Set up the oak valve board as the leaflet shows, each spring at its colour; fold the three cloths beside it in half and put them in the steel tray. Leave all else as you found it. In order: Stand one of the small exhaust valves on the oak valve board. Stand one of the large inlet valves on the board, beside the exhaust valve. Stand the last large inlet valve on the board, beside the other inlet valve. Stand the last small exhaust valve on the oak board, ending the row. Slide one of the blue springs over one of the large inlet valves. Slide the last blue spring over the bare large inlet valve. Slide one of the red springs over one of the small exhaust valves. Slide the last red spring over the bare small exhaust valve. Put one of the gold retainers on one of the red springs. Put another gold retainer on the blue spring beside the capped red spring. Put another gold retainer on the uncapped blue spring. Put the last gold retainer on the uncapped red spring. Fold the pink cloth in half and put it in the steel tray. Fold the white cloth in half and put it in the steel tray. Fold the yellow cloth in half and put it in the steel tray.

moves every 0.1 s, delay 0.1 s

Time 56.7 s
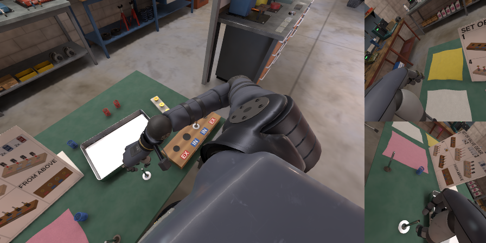C555 R460644289500600500407501462013t515527624i515566625m507543574r490541566l478539560e549594343 L348586171500600500600500491096t515512623i521394624m504394625r487393622l472396602e429544111 E450555

R500519500
R500513500
R500506500
hold
hold
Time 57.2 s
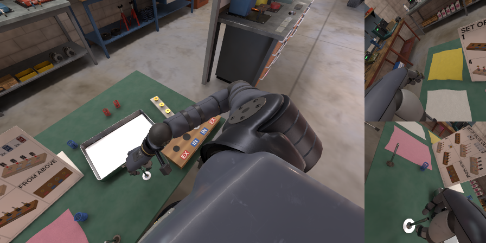C555 R460650289500600500407500462013t515527624i515566625m507543574r490541566l478539560e550596341 L348586171500600500600500491096t515512623i521394624m504394625r487393622l472396602e429544111 E450555

R501500501t500504500i500496500
R501500502t500505500
Ri500495500
Rt500504500i500495500
Rt500504500i501495500
Rt500504500i501495500
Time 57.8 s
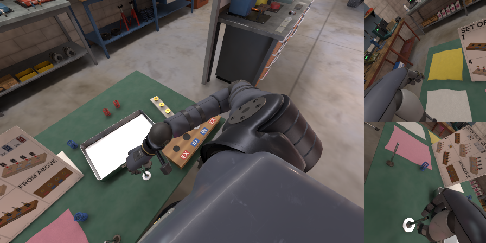C555 R460650290500600500407500462004t515533624i516560626m507543574r490541566l478539560e550596341 L348586171500600500600500491096t515512623i521394624m504394625r487393622l472396602e429544111 E450555

Rt500504500i501495500
Rt499504500i500495500
Rt499504500i500495500
Rt500502499i500497499
Rt501506498i501493497m500500498r500500498l501500498
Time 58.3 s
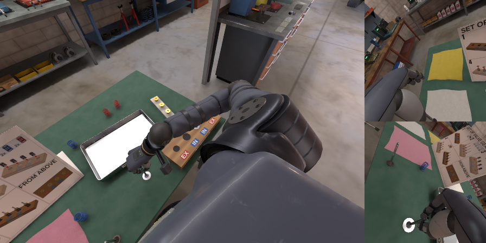C555 R460650290500600500407500462000t515537625i516556627m507543574r490541566l478539560e550596341 L348586171500600500600500491096t515512623i521394624m504394625r487393622l472396602e429544111 E450555

Rt502510496i502489495m500500497r500500497
Rt502512496i502493496m500500497l501500497
Ri501493496m500500497r500500497l501500497
Rt501510497m500500497r500500497
Rt501508497m500500497l501500498
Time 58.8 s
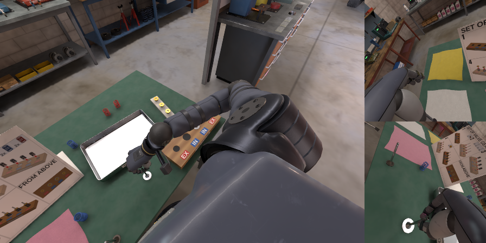C555 R460650290500600500407500462000t515538624i516555625m507544570r490541562l479539556e550596341 L348586171500600500600500491096t515512623i521394624m504394625r487393622l472396602e429544111 E450555

Ri502490497m500500497r500500497l500500498
R500498500
R500496500m500500497r500501497l500500498
R500495500
R501494500t502507498i501492497m500500497r500501498l500501498
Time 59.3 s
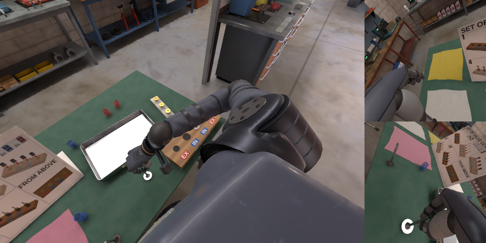C555 R460649290500600500407500462000t515538624i517554626m507544566r490541558l479539553e550596342 L348586171500600500600500491096t515512623i521394624m504394625r487393622l472396602e429544111 E450555

R501493500t501504499i500496498m500501498r499501499l500501499
R500493500t501503500i500497499m500501500r499501500l500502500
R500494500m500500502r500500502l500501501
R500496500t501504499m500500503l500500502
R500498501t501505498i500495498
